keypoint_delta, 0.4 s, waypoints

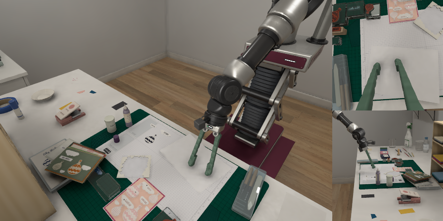R 102 535 417, -23 93 -30, -79 0 61, 45. Camera 557, -1 59 80, 100 2 0

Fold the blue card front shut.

R515506517511499501505500491
